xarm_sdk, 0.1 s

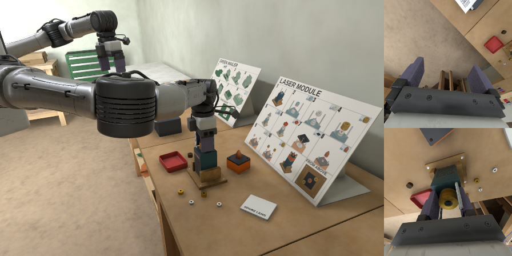R 432 -530 125, 0 0 -100, -57 -82 0, 41. L 441 -80 330, 0 0 -100, 0 -100 0, 94. Base. Camera -128 -963 495, 69 60 -40, 63 -77 -6
right.set_servo_cartesian([431.7, -529.6, 125.0, 179.9, 0.0, -34.8])
right.set_gripper_position(368)
left.set_servo_cartesian([441.1, -80.4, 330.5, -180.0, 0.0, 0.0])
left.set_gripper_position(850)
base.move(0.0, 0.0, 0.0)

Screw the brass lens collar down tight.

right.set_servo_cartesian([431.5, -529.7, 125.0, 179.9, 0.0, -33.9])
right.set_gripper_position(232)
left.set_servo_cartesian([441.3, -80.4, 330.4, -180.0, 0.0, 0.0])
